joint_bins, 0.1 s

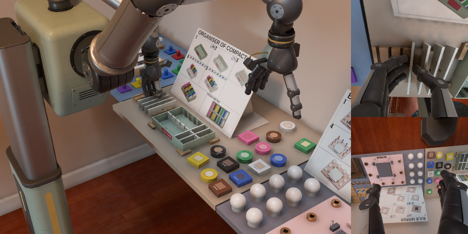R joints 3 137 -4 107 -73 45 21, 390 -501 425, 0 0 -100, 0 100 0, 126, tips 0 -75 145, 23 74 147, 0 74 147, -23 74 147. L joints 94 48 -124 107 -58 -5 -122, 464 265 41, 0 -4 -100, 1 -100 4, 10, tips 0 15 145, 23 -13 146, 0 -13 147, -23 -13 147. Torso joints 781. Base. Camera -323 -1212 1020, 43 72 -55, 85 -53 -3

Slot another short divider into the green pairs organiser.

128 128 128 128 128 128 128 255 128 128 128 128 128 128 128 128 128 128 128 128 128 128 128 128 128 128 128 13 128 125 128 128 129 128 128 130 128 128 130 128 128 128 128 128
